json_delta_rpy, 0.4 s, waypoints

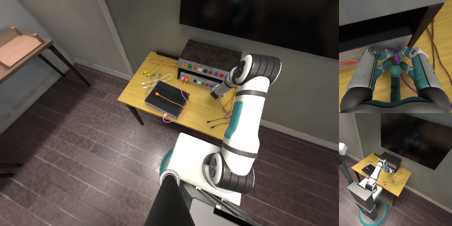R 719 27 813, 70 -19 -68, -69 -42 -59, 28, tips 0 -22 146, 21 -7 147, 5 23 146, 12 -17 93, -18 -4 143. Base. Camera -1 210 1637, 39 16 -91, 37 -93 0

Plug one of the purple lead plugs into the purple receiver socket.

{"arm": {"position": {"x": -8.1, "y": -0.3, "z": -1.3}, "rotation": {"roll": 0.0, "pitch": 0.6, "yaw": 7.0}, "grip": 0.13, "thumb": {"thumb_x": 0.0, "thumb_y": 0.3, "thumb_z": 0.7}, "index": {"index_x": -0.5, "index_y": -0.3, "index_z": -0.1}, "middle": {"middle_x": 7.0, "middle_y": -19.6, "middle_z": -1.3}, "ring": {"ring_x": -0.1, "ring_y": 0.3, "ring_z": 0.5}, "little": {"little_x": 0.1, "little_y": 0.2, "little_z": 0.0}}, "base": {"forward": 0.0, "left": -0.4, "turn_left": 0.0}}
